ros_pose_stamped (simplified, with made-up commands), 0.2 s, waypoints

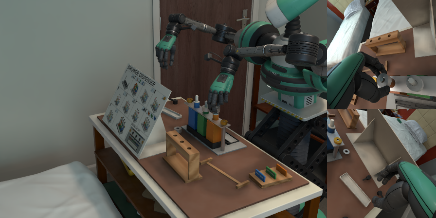R 420 -390 1056, 0 0 -100, 86 50 0, 37, tips 15 21 124, 24 73 125, 6 73 125, -10 40 67, -21 39 60. L 430 24 997, 1 -1 -100, -86 -51 0, 25, tips 15 -26 124, 24 -65 125, 6 -65 125, -10 -42 56, -22 -42 51. Base. Camera 1270 1227 1627, -42 -82 -40, -89 46 -1
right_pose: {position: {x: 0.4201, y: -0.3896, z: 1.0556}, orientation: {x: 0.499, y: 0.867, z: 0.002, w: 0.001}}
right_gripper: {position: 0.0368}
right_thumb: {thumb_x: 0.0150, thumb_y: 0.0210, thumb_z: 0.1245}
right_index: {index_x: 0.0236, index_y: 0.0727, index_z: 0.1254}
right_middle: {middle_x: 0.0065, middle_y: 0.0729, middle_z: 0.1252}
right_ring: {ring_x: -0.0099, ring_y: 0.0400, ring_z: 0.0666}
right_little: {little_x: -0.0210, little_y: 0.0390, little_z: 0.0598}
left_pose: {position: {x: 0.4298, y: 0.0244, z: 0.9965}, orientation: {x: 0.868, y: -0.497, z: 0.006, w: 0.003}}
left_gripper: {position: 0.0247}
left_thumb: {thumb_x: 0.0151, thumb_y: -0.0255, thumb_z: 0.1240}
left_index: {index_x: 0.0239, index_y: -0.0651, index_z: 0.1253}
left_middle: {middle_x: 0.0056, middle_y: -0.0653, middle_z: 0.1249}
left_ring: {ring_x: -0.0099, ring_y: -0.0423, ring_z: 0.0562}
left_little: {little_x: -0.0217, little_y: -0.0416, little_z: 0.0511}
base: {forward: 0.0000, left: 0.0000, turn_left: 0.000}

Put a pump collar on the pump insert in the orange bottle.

right_gripper: {position: 0.0367}
right_thumb: {thumb_x: 0.0151, thumb_y: 0.0209, thumb_z: 0.1245}
right_index: {index_x: 0.0238, index_y: 0.0728, index_z: 0.1246}
right_middle: {middle_x: 0.0065, middle_y: 0.0721, middle_z: 0.1254}
right_ring: {ring_x: -0.0108, ring_y: 0.0401, ring_z: 0.0662}
right_little: {little_x: -0.0216, little_y: 0.0386, little_z: 0.0597}
left_pose: {position: {x: 0.4299, y: 0.0243, z: 0.9892}, orientation: {x: 0.868, y: -0.497, z: 0.006, w: 0.003}}
left_gripper: {position: 0.0098}
left_thumb: {thumb_x: 0.0181, thumb_y: -0.0519, thumb_z: 0.1150}
left_index: {index_x: 0.0216, index_y: -0.0511, index_z: 0.1210}
left_middle: {middle_x: 0.0055, middle_y: -0.0522, middle_z: 0.1191}
left_ring: {ring_x: -0.0100, ring_y: -0.0425, ring_z: 0.0559}
left_little: {little_x: -0.0211, little_y: -0.0407, little_z: 0.0517}
base: {forward: 0.0001, left: -0.0002, turn_left: 0.000}
